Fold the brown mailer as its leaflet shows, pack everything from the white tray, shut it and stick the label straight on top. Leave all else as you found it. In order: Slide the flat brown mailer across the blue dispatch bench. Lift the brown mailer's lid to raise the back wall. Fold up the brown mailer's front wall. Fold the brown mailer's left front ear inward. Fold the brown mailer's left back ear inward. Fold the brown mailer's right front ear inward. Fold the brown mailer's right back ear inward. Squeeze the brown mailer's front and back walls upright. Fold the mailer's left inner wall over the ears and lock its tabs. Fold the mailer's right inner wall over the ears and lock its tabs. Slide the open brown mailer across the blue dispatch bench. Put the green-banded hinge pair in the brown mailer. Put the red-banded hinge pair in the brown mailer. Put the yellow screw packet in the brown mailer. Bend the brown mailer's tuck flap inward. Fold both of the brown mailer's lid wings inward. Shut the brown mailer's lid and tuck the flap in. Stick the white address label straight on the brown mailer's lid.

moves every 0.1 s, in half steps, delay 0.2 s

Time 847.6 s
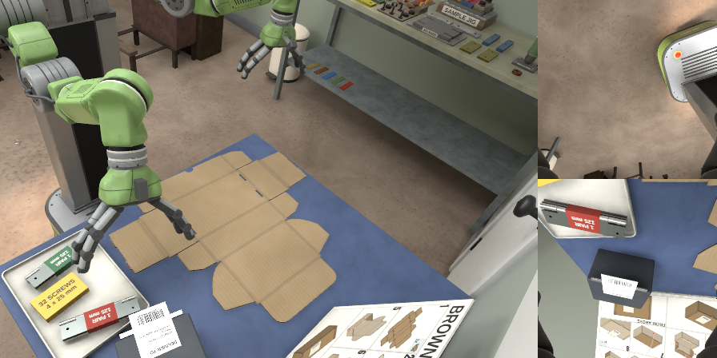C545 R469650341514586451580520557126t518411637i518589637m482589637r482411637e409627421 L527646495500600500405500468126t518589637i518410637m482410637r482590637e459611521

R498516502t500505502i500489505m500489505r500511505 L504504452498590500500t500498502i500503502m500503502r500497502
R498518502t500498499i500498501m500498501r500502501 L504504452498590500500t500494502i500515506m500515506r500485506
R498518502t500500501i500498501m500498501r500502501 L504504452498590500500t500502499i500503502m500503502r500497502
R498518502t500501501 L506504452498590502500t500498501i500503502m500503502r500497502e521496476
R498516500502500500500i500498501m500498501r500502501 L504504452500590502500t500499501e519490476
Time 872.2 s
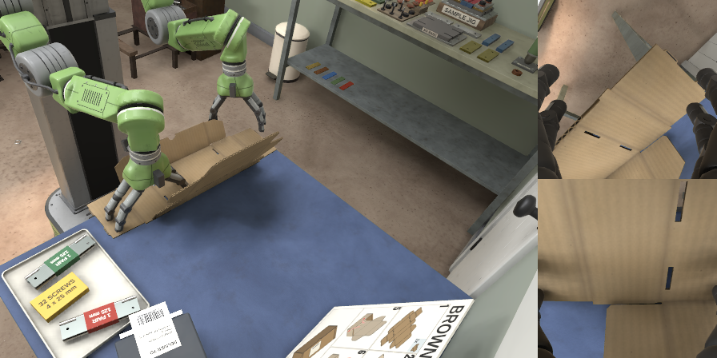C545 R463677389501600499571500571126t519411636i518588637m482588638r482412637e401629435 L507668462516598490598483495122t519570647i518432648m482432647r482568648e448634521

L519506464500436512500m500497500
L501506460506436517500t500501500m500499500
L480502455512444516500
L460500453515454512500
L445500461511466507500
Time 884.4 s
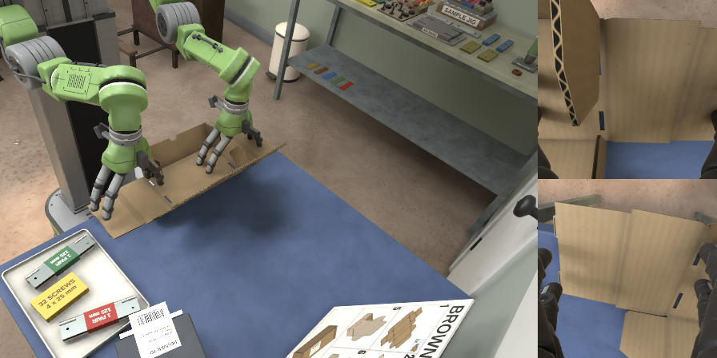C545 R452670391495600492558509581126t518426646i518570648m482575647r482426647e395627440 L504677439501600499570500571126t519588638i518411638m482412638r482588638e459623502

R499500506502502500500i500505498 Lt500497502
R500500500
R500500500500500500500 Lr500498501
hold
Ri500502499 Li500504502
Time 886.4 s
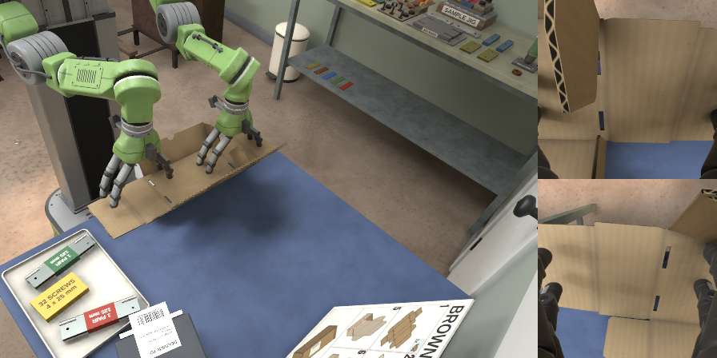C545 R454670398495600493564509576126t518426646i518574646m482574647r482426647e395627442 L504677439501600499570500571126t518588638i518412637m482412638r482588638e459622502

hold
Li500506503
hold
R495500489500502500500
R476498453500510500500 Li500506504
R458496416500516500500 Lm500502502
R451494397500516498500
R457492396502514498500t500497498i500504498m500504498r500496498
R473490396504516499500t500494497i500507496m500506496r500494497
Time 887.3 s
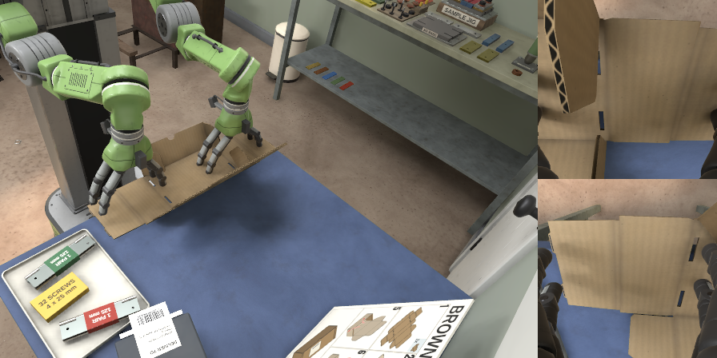C545 R449670389494600494568508572126t518426646i518573647m482574647r482426647e395626439 L504677439501600499570500571126t518588638i518412638m482412638r482588638e459623502

R497492399506516501500
R533498403509514507500
R560502413513510512500 Lm500502501
R568500426515508512500m500501500
R559500445513508512500
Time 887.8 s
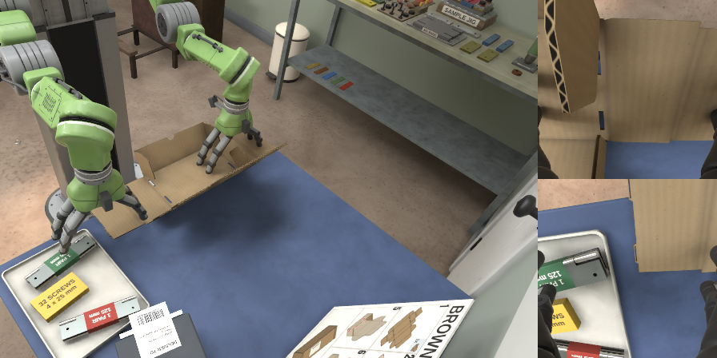C545 R445669363493600501577505563126t518420644i518580643m482579643r482421644e402619421 L504677439501600499570500571126t518588638i518412638m482412638r482588638e459623502

R545498476509508509500
R535498507507510507500 Li500506503m500502501
R524500535507512507500 Lt500495502
R512500552507514507500
R488504559507516505500
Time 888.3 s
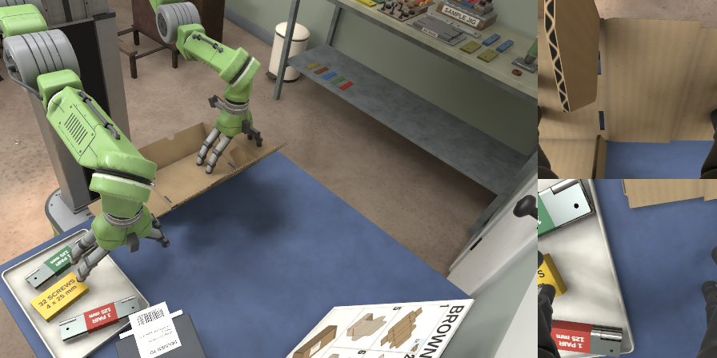C545 R458669353484598514582505558126t518420643i518580643m482580643r482420644e418602403 L504677439501600499570500571126t518588638i518412638m482412638r482588638e459623502

R468506560505518505500 Lm500502501r500498501
R456506559502518502500 Lt500497502
R458506561496516499500 Lm500506503r500495503
R463508566488512496500 Lt500498501
R477506572481504492500t500503501i500496502m500497501r500503501 Li500505503
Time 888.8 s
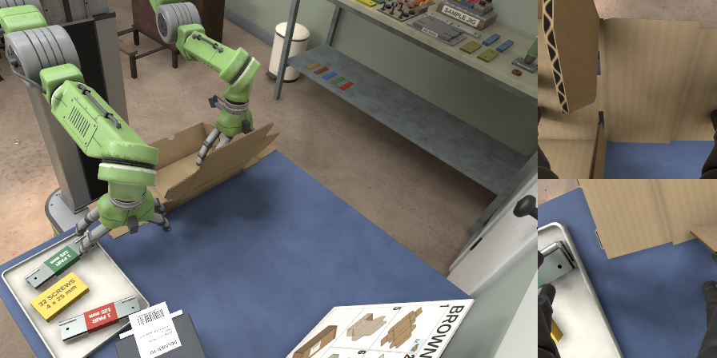C545 R454670366483596520589506545126t518420643i518580643m482580643r482420644e414605411 L504677439501600499570500571126t518588637i518412638m482412638r482588638e459623502

R499502572470490486500t500505502i500494503m500494503r500507503
R522500567462476483500i500495502r500507503
R541500558464466481500m500496502 L497518506502498500500
R555502543474462481500t500504502i500497501m500495502r500505502
R565502524484464486500t500504502i500497502m500495502r500505502
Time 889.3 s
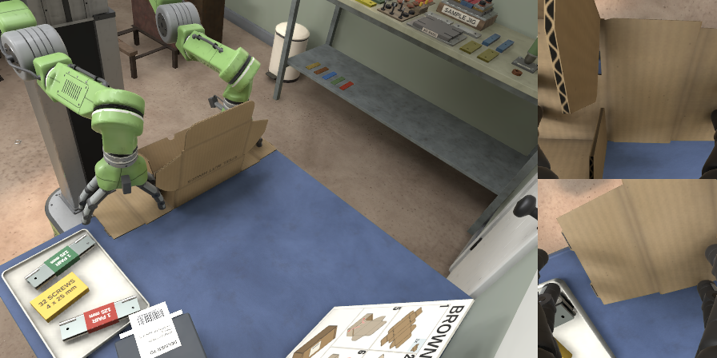C545 R451671382493600499589507545126t518424645i518575646m482576645r482425646e399618434 L504677439501600498570501571126t518589637i518412638m482413638r482588638e459623502

R563502510491470491500t500501501i500500501m500506499r500498500
R540500501t500499500m500509497
R514502500m500508497
R502500500500500498500
Rm500504499
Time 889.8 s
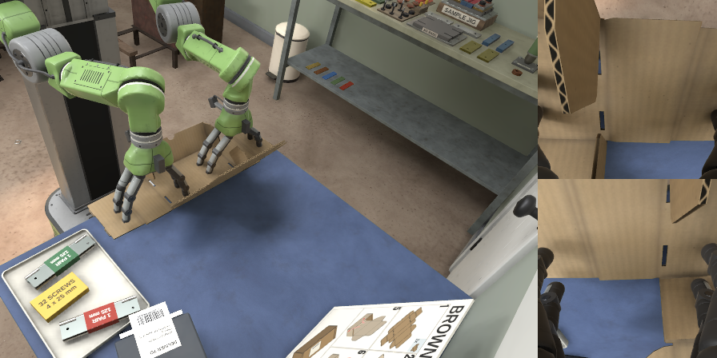C545 R465671388506599485575506566126t518427647i518573647m482572648r482427647e398623439 L504677439501600498570501572126t518589637i518412638m482413638r482588638e459623502

Rm500502499
hold
Rm500499500
hold
Rm500498501
Rm500497501
hold
R497500506503498504500m500497501
R490496519510492515500
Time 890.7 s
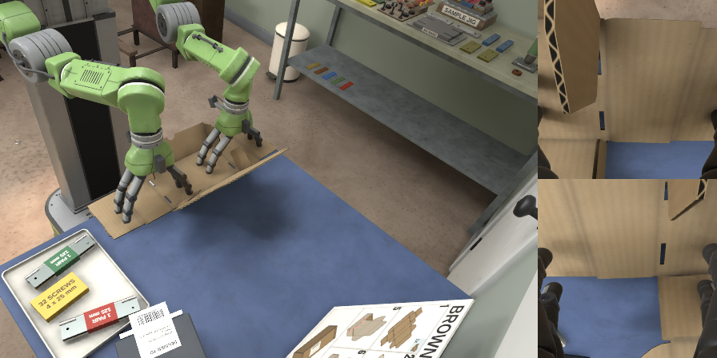C545 R465671388507599485575505566126t518426647i518574647m482576646r482426647e398623439 L504677439501600498570501572126t518589637i518412638m482413638r482588638e459623502

R484492532515488524500t500496498i500504498m500502499r500496498
R489492539512492520500t500491495i500509495m500509495r500491495
R495494538507496511500m500511494r500492495
R499498524m500507496
R501498510m500502499
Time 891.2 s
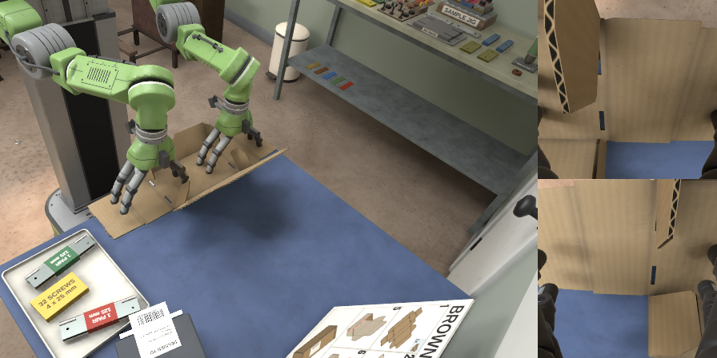C545 R462670394495600493570509571126t518420643i518579644m482579644r482421644e401619439 L504677439501600498570501572126t518589637i518412638m482413638r482588638e459623502

Ri500501499
hold
hold
hold
hold
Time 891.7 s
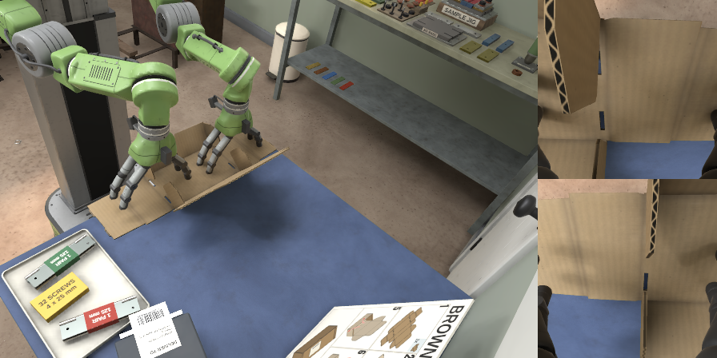C545 R462669396494600494569509572126t518417642i518583641m482583641r482417642e401619440 L504677439501600498570501572126t518589637i518412638m482413638r482588638e459623502

hold
R482464482516510488500t500497498i500503498m500503498r500497498
R464432463529522478500t500491493i500509493m500509493r500491493
R453434454533540476500t500486489i500515490m500514490r500485490
R455464456535552482500t500486488i500516489m500516489r500483489
R461484461534560488500
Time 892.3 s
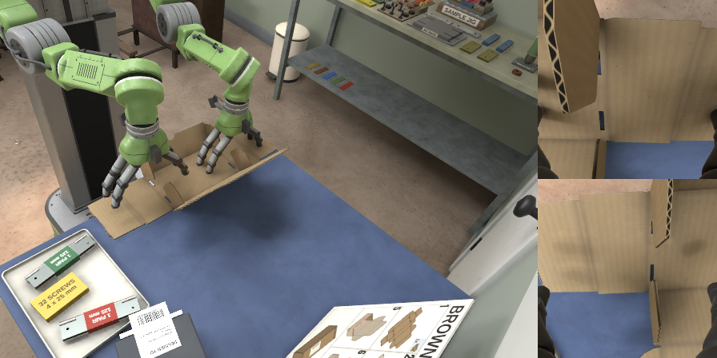C545 R459663393502600503574496567126t518413639i518586639m482586639r482414640e398615437 L504677439501600498570501572126t518588637i518412638m482413638r482588638e459623502

R464492463533560492500
R472500470537558495500
R479506473541556497500
R489514478546550500500i500503498
R498520484550546500500
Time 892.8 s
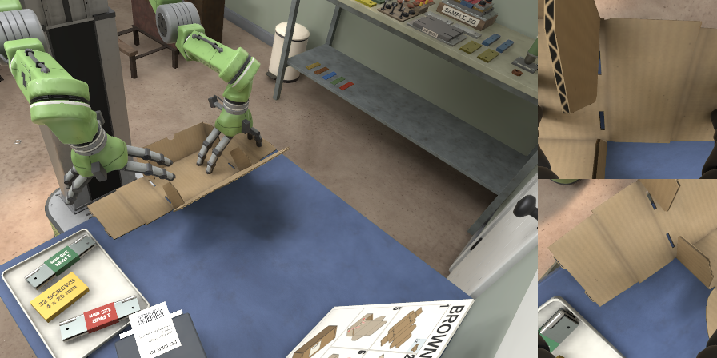C545 R450658384521594527595473518126t518400627i518599631m482601630r482397629e392608429 L504677439501600498570501572126t518589637i518412638m482413638r482588638e459623502

R507528491555542499500e505500442 Le498504502
R515532496557540499500e507518442 Le498502502
R520536501559536499500
R528536506561532500500
R536538515561528500500
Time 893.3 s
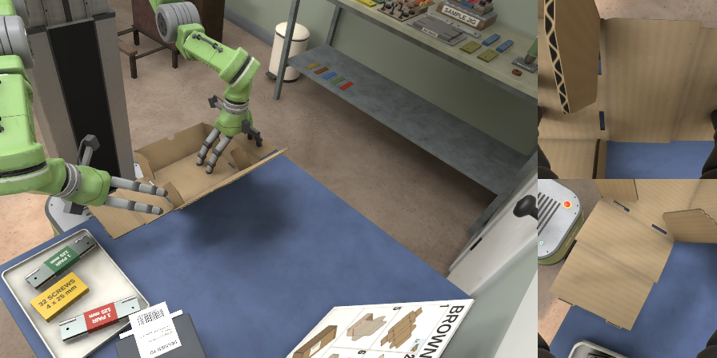C545 R450663381538574555592477467126t518400627i518602629m482601630r482397629e393606415 L504677439501600498570501572126t518589637i518412638m482413638r482588638e459622502

R547538528557522497500
R557530546545508494500
R563520558530498490500
R551512555517494490500
R530508546509494491500
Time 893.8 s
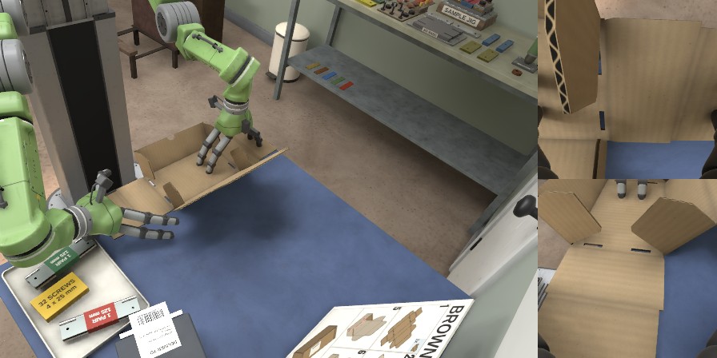C545 R461671387552539576582500443126t518400627i518602629m482601630r482397629e399609400 L504677438501600498570501572126t518589637i518412638m482413638r482588638e459622502

R505504539505498495500
R489502539502502498500
R485502538500506500500
R494500533500512500500
R512500536500524500500
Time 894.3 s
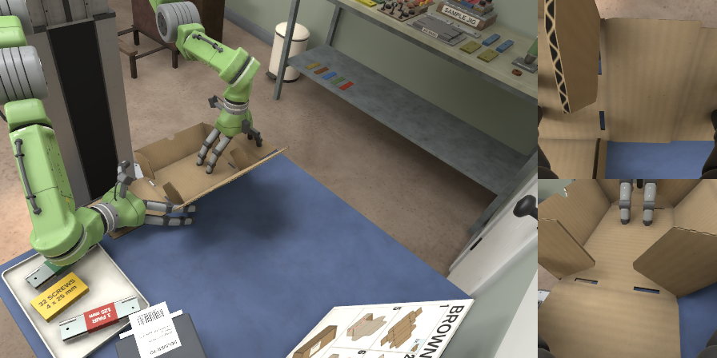C545 R467673398552529580584500446126t518400627i518602628m482601630r482397629e402613404 L504677438501600498570501572126t518589637i518412638m482413638r482588638e459622502

R524500535500532500500t500503503m500497502r500504502
R519498525500524500500i500496503m500496503r500504503
R507498507t500505504i500493506m500493505r500506505
R502498498500502498500i500493506m500494505r500505504
R502498496t500505503m500495503r500505503
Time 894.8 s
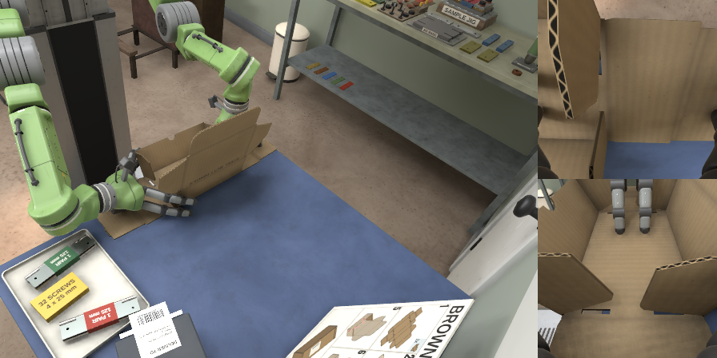C545 R469672405566530569572500431126t518400628i518602629m482599631r482401631e394617421 L504677439501600498570501572126t518589637i518412638m482413638r482588638e459622502

R500498498t500504503m500496503r500504503
R500498498i500497502
R498498498t500503502i500497501m500498501r500502501
R498498498m500498501r500502501
R499498496500502500500t500505503i500493503m500496501r500504501
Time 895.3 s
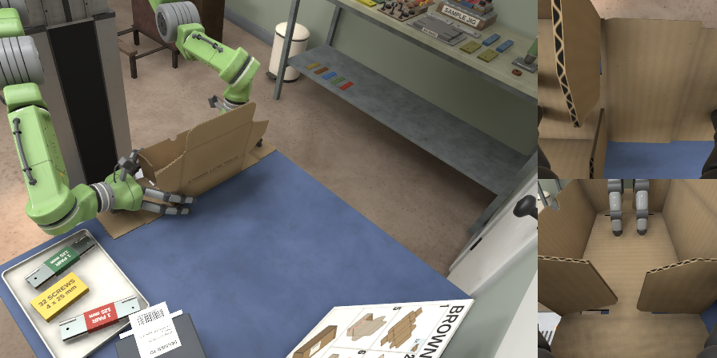C545 R469672404567529569572500430126t518406632i518596634m482591636r482407635e393617421 L504677438501600498570501572126t518589637i518412638m482413638r482588638e459622502

Rt500504503m500496501r500504501
R498500498t500505504i500493504m500495502r500505502
R498498498t500505504i500494503m500496502r500505502
R499498496m500496502
R499498496t500504503m500496502r500503502
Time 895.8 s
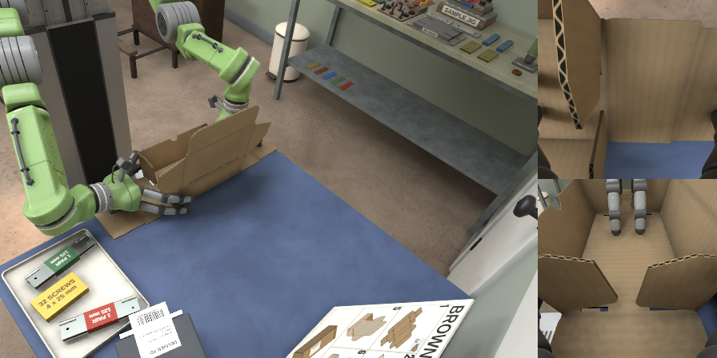C545 R468672403567529568571500430126t518410635i518589637m482586638r482413638e393617420 L504677438501600498570501572126t518589637i518412638m482413638r482588638e459622502

R499498496i500497501r500503501
R498498498t500503502i500496502m500497501r500503501
R500498498500502502500t500503502m500498501r500503501
Rt500503502i500497502m500498501r500501501
hold
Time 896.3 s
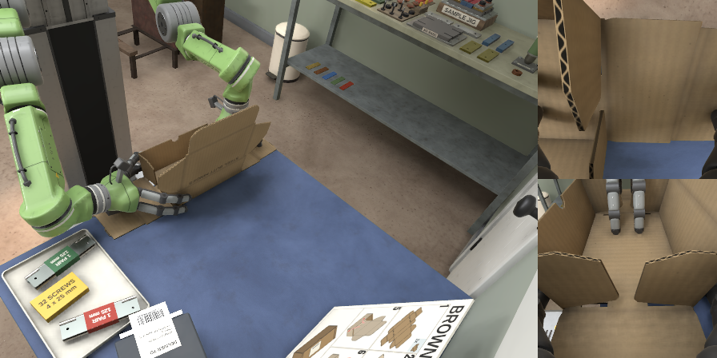C545 R467671402567529568571500430126t518415639i518584639m482581641r482418640e393617419 L504677438501600498570501572126t518589637i518412638m482413638r482588638e459622502

Rt500503502i500498502m500498502r500502502
Ri500497502
Rt500504502i500496502m500497502r500503502
R502504502i500495503m500497502r500503502
R502506502t500504503m500497502r500503502
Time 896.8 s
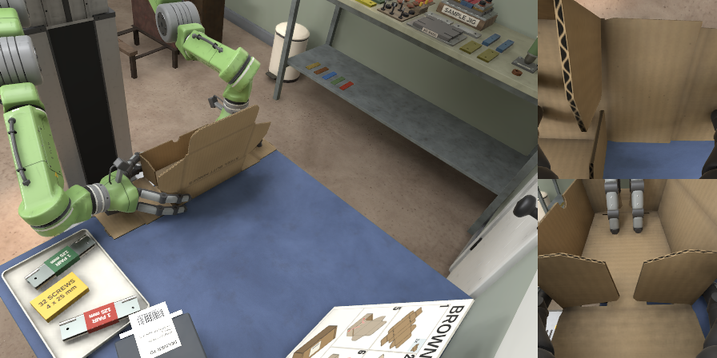C545 R467671402568529568571500429126t518417640i518582641m482579643r482420642e393617420 L504677438501600498570501572126t518589637i518412638m482413638r482588638e459622502

Rt500506504i500493504m500495503r500505503
Rt500509505i500491505m500493504r500507504
Rt500509504i500491504m500493503r500507503
Ri500492504m500494502r500506502
Rt500507503i500491504m500491503r500509503
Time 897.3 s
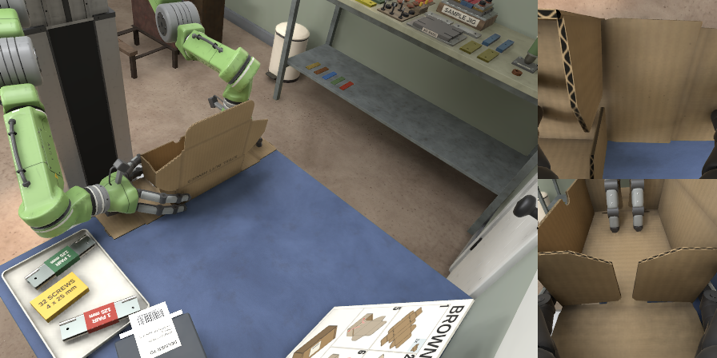C545 R467672402568529568571501429126t518421644i518578644m482573646r482426646e393617419 L504677438501600498570501572126t518589637i518412638m482413638r482588638e459622502

Rt500507503i500491504m500489504r500512504
Ri500491503m500487504r500514505
Rt500506503m500485504r500515505
Rt500507503i500492503m500483504r500517505 L497512506
Rt500508503i500491503m500481505r500519505 L498472504502500500500
Rt500510503i500490503m500479505r500521505 L499424504
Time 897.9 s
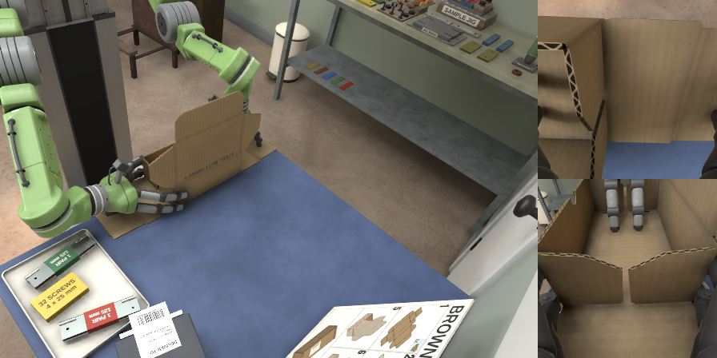C545 R467672402568529568570501429126t518428647i518569648m482569648r482430648e393617419 L504677438501600498570501572126t518589637i518412638m482413638r482588638e459622502

Ri500489503m500477505r500523505 L504392501t500499501
Rt500511503i500487503m500474505r500524505 L507392505502502500500t500501501m500499500
Rt500511503i500486504m500472505r500527505 L524414521t500495504i500506504m500504503r500494504
Rt500511503i500485504m500469505r500528505 L546436538t500489507i500509506m500508506r500491506
Rt500512503i500484504m500467505r500530505 L564454553t500496502i500499500m500499500r500501500
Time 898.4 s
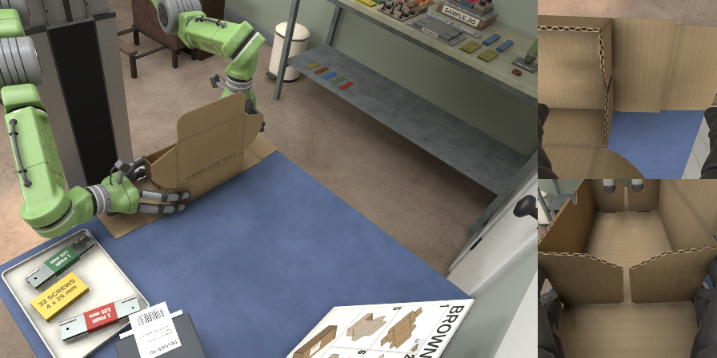C545 R468672402568529568570501429124t518429647i518569648m482569649r482431648e393617420 L504660439501600499570500571126t518587638i518417640m482417640r482583640e460614501

Ri500482504m500465505r500532505 L576460556t500496501i500503501m500504501r500496501
Rt500513503i500481504m500463504r500534504 L576468536t500499501i500504502m500504502r500496502
Rt500514503i500480504m500460504r500537504 L567478509t500498502i500504503m500504503r500496503
Rt500515504i500479505m500459504r500539505 L551488482t500497502i500503502
R498500502t500515504i500478505m500457504r500541505 L536496470i500501500m500501500r500501500
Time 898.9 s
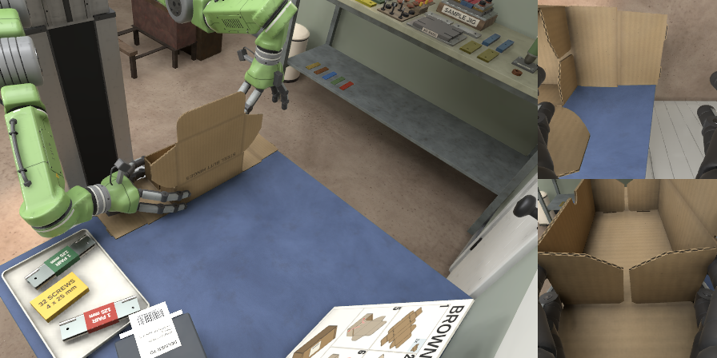C545 R468672402568529567570501429121t518430647i518568648m482568649r482431648e393617420 L520647449500600499571500571126t518579643i518423644m482422644r482577644e467606502

Rt500516504i500477504m500454503r500543504 L527500465t500496502i500507502m500507502r500493502
Rt500517504i500475505m500452503r500544504 L524500467t500497501i500506502
Rt500518504i500473505r500546503 L517498478t500496502i500506503m500507503r500493503
Ri500472505m500451503r500548503 L502500498498500498500t500498500i500501499m500503500r500499499
Rt500519504i500471504m500449502r500550502 L471506535497506494500t500494500i500506499m500506499r500495499
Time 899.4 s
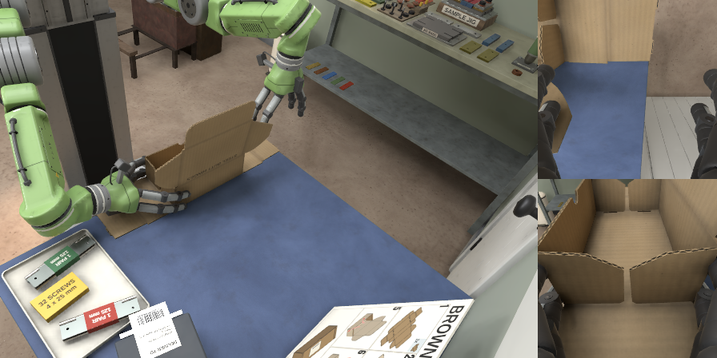C545 R468672402569529567570501428120t518431648i518568648m482568648r482432648e392617420 L530646443500600500571500570126t518574646i518429647m482427646r482571647e476603494

Rt500520504i500470505m500446502r500552502 L445512566496514485500t500489500i500508499m500509499r500492499
Rt500521504i500469504m500445501r500553501e505498493 L437520571495532473500t500489500i500510499m500510499r500490499e407564581
Rt500522504i500467504m500442500r500555501 L446524558497552461500t500491500i500510499m500511500r500490499
L460528543500566452500t500493500i500510500m500511500r500490500
L469530536503570448500t500494500i500505500m500505500r500496500
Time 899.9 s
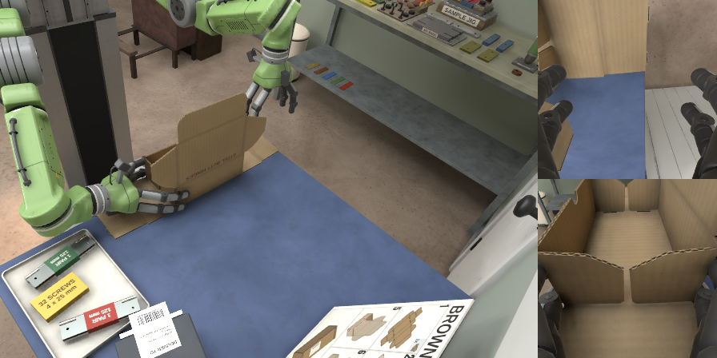C545 R468672402568529567570501429119t518432648i518567648m482568649r482432648e392617420 L523648451510599496578494562106t518562647i518440647m482440647r482561647e465611505

L475534539507568446500t500494500i500505500m500505500r500495500
Rm500441500 L480536548511566443500t500493500i500504500m500504500r500496500
L483538556516562440500t500499500m500503500r500496500
Rr500556501 L488540565518558436500t500499500
L493542558517546444500r500500499
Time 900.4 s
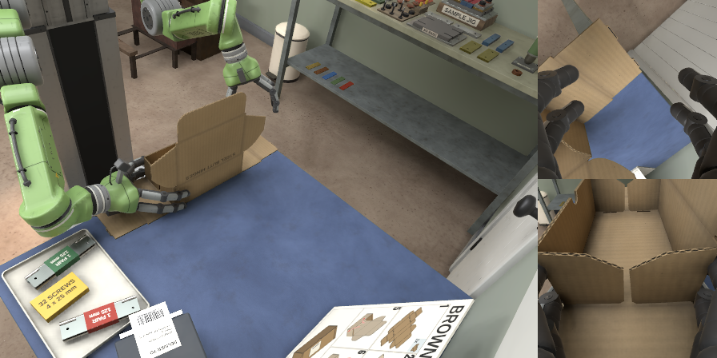C545 R468672402568529567570501429119t518432647i518567648m482568649r482432648e393617420 L517656461547586482588454510085t518551647i518450647m482450647r482551647e442631527

L497544542511532459500t500497500i500506500m500506500r500494500
L502546518505518476500i500501500m500501500r500499500
Rr500557500 L506546501i500499500m500499500
L521534480
L537518464
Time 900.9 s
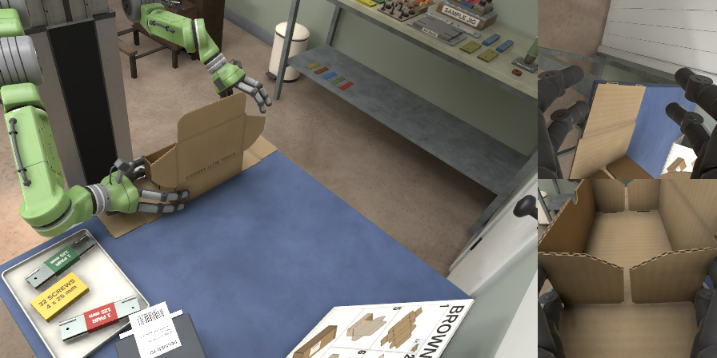C545 R468672402568529567570501429119t518432647i518567648m482568649r482432648e393617420 L516667472570565470560424475078t518549647i518454647m482454647r482546647e423634550

L533506466
L516502484
hold
L498498502
Lt500501500m500499500r500501500
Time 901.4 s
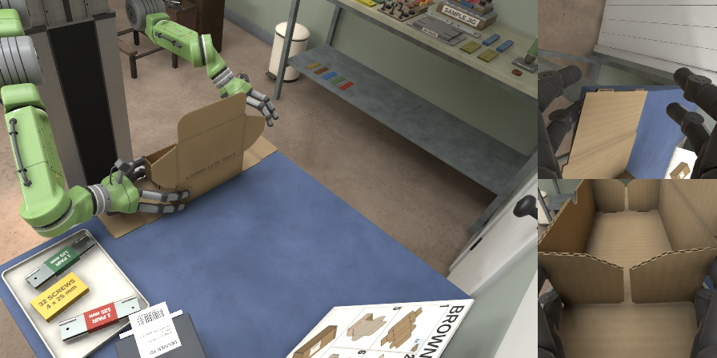C545 R468672402568529567570501429119t518432647i518567648m482568649r482432648e393617420 L522672466571564470559423475080t518548647i518452647m482452647r482547647e428638544

L502486502500500502500
L503470504i500499500r500502500
L504456502498500504500m500499500
L502454500495500505500t500501500i500498500m500499500
L501446494495500505500m500499500r500501500
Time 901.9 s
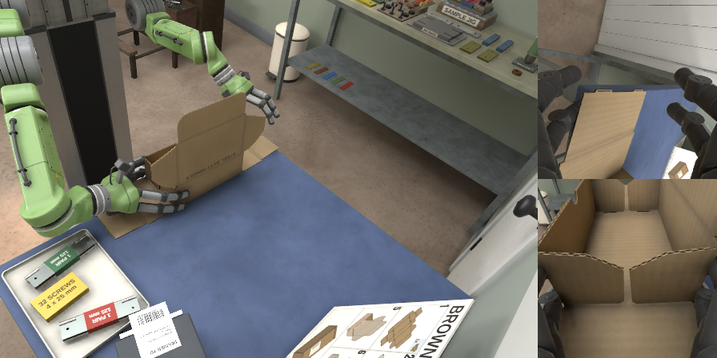C545 R468672402568529567570501429119t518432647i518567648m482568649r482432648e393617420 L522669467570565470560424475081t518549647i518452647m482451647r482548647e428637543

L497440490495500507500r500501500
L496436481490494519500t500506500i500494500m500494500r500507500
L497438475482486532500t500507500i500499500m500499500r500502500
R500500502498498500500 L496446469478480544500i500494500m500494500r500506500
L494456467480476548500t500503500i500499500m500499500r500501500
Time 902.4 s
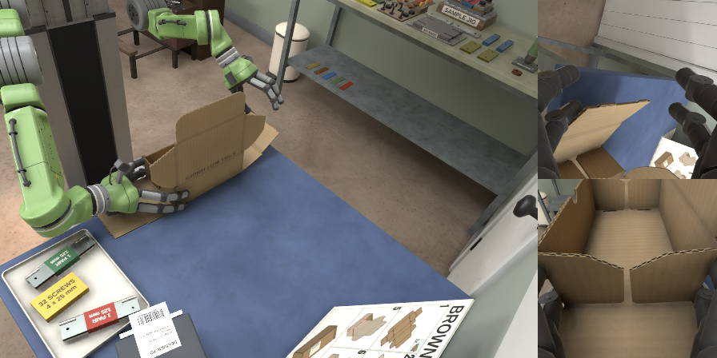C545 R468672402568529567570501429119t518432647i518567647m482568649r482432648e393617420 L522656465565568467566428480086t518551647i518449647m482447647r482551647e431635539

L488472466486472549500t500503500i500494500m500495500r500506500
L480488469490468549500t500504500i500499500m500501501r500501500
R498500504 L473502472496466548500t500504500i500494500m500496501r500506500
L469510474500464546500t500508500i500489500m500490500r500510500
L474514483507462543500t500511500i500484500m500483499r500515500
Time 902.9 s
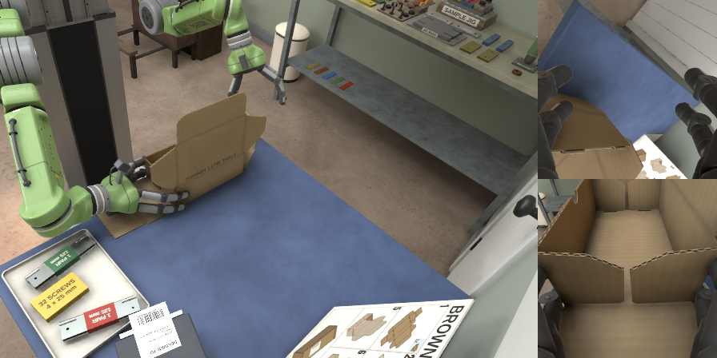C545 R468672402569529567570500428119t518432648i518567647m482568649r482432648e393617420 L519647456542585468590458506099t518559647i518443647m482439646r482557647e444629525

L482514496511460540500t500511499i500487499m500483497r500513499
L489512507515460538500m500488497
L493512511517460539500t500503500r500502500
L504510501514460532500m500496498e543464461
L516508486509462521500m500497498e543476461
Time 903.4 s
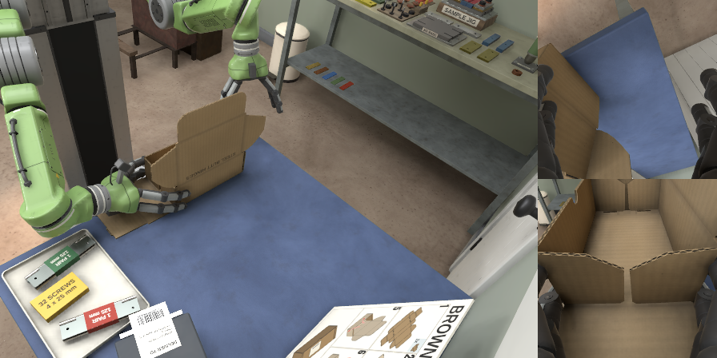C545 R468672402568529568571500429119t518432648i518567647m482568649r482432648e393617420 L513651454516597484593491536126t518573646i518427647m482422646r482574646e453618515

L521502476507462509500m500498499e535484464
L517498476506458501500m500499499
L510496485504466499500m500500499
L503496494m500501499
hold
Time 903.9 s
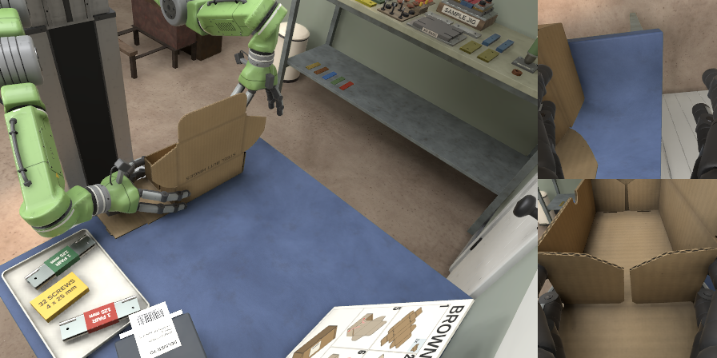C545 R468672402568529567570500429119t518432647i518567647m482568649r482432648e393616420 L516652451503600496576501565126t518574647i518426646m482422646r482574647e462611507

Lm500500499
Lm500500501
hold
hold
Lm500501500
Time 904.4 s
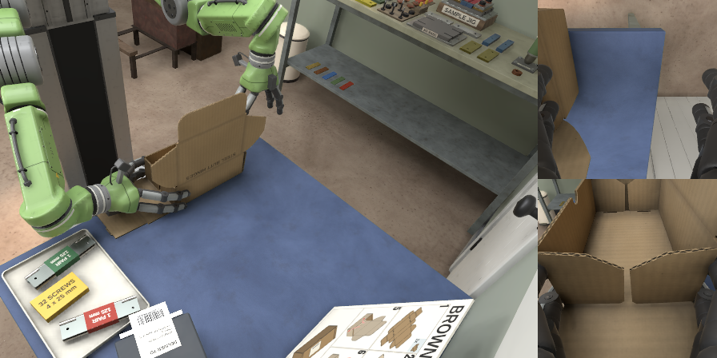C545 R468672402568529567571500429119t518432648i518567647m482568649r482432648e393617420 L516652450503600497571500570126t518574647i518426646m482424646r482574647e463610506

hold
hold
hold
Rt500523504i500464504m500437499r500561499 L497500494498500498500
Rt500525504i500462504m500435498r500563498 L496500485496500498500
Rm500434497 L495498479497500496500
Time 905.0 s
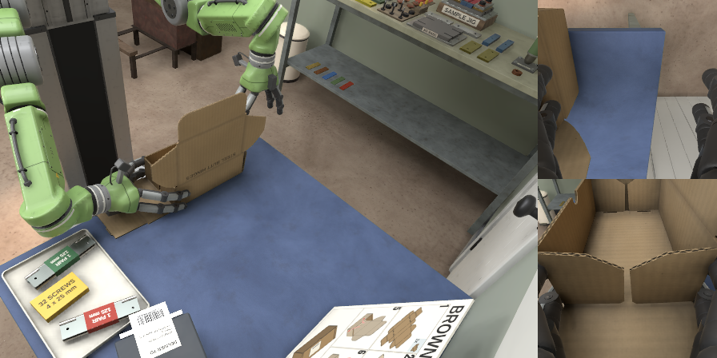C545 R468672402568529568571500429119t518432648i518567647m482568649r482432648e393617420 L517652450504600496571500570126t518574647i518426646m482426647r482574647e463610506

Rr500564498 L495498479497500496500
L493500477495500495500
L493504477i500496499
L491504477496498498500i500494498m500496499
Rt500519503i500471504m500449502r500548502 L491506479496498498500i500492497m500495498
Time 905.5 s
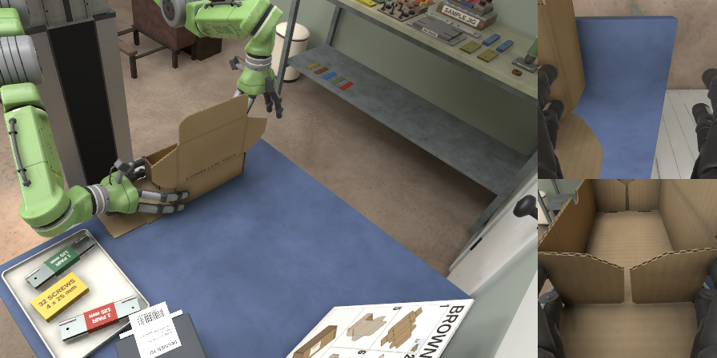C545 R468672402568529567570500429118t518433648i518567647m482568648r482433649e393617420 L516652445507600493571500570126t518574647i518431648m482429648r482574647e462612504

Rt500506502i500490503m500483504r500516504 L492506485i500489496m500494498
Rt500499500i500500501m500500501r500500501 L493508491i500487496m500494498
R501500506498496498500t500499500i500500501m500501500r500499500e502508502 Li500485495m500494498
R501500506495498495500t500499500i500499501r500499500e499514506 L496506498i500484494
R501498504495498493500t500499501i500498502m500499500r500499500 L498504500i500486494m500501500
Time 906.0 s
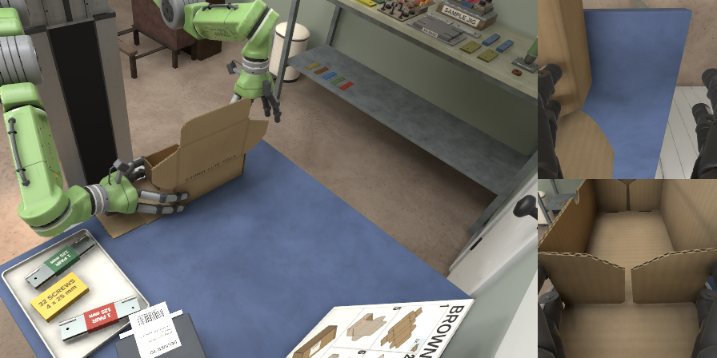C545 R467672402568529567570500428125t518431647i518572646m482572648r482430648e392617420 L515653441508599491571501570125t518574647i518432649m482425646r482574647e462612503

R501496504495498493500t500497500i500500501m500502499r500497499 L498504502i500489495m500502501
Rt500497500i500499501r500498498 Li500493496m500502501
Ri500497502m500502499 L498506502500500498500i500496497
Ri500496502m500499500r500500499 L498508502i500499498m500501500
Rm500497501 L496512499i500501500
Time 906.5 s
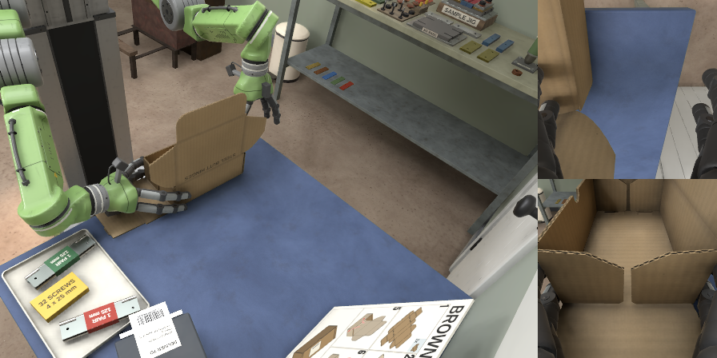C545 R468672402569529566570496429126t518426647i518576646m482574647r482427647e392618421 L515654441508599491571501570126t518574647i518419644m482425647r482574647e462613503

Rt500502501i500495502 L496512499i500502501
Rt500501500i500497501m500498500r500504501 L496512499i500504502
R499498504500500502500i500498500m500496499r500506500 L496512499i500505503
R499500504502500502500t500501500i500499500r500501500 L496514499i500506503
R500500502503500504500 Li500507503
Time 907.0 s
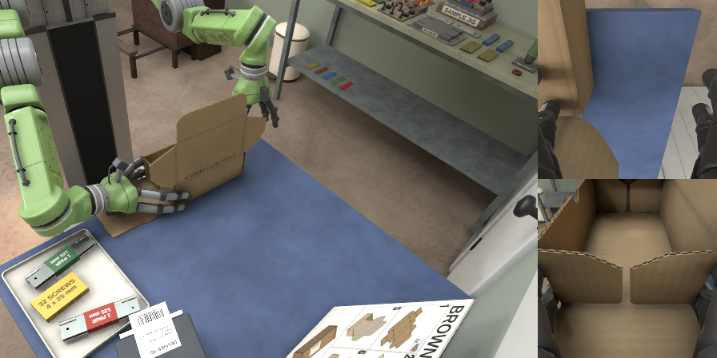C545 R468672402569529566570496429126t518425646i518575646m482570647r482428646e392618421 L514656440508599491571501570126t518574647i518419643m482426647r482574647e461615504

R500498500503498504500t500514504i500480506m500482505r500521505 L498506502i500508503
R500498502t500528506i500459507m500461505r500544505
R500498502502500502500t500539505i500443503m500443500r500559499 Li500509504
Rt500535504m500442498r500559498
Ri500449502m500442498 Li500509504
